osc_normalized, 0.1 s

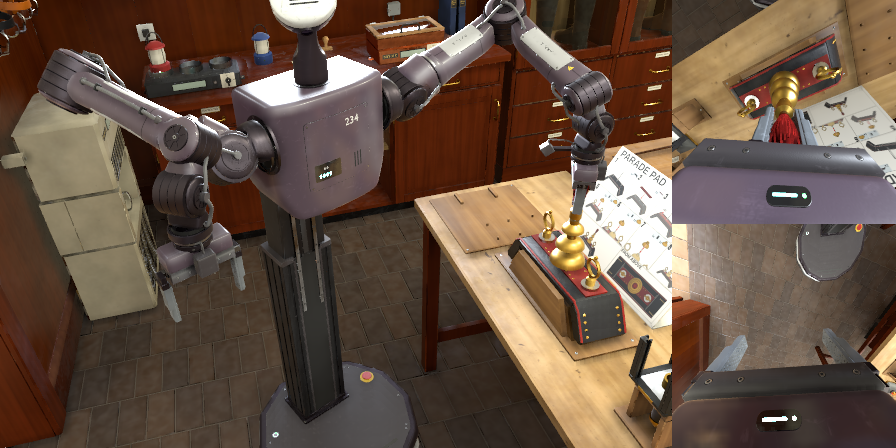R 284 -394 408, 0 0 -100, 0 100 0, 110. L 413 470 279, 0 0 -100, -60 80 0, 28. Base. Camera 1049 -622 1061, -69 45 -57, 59 81 -7

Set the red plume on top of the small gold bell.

[0.000, 0.000, 0.000, 0.000, 0.000, 0.000, -1.00, -0.005, -0.005, -0.015, 0.000, 0.000, 0.000, 1.00, 0.000, 0.000, 0.000]
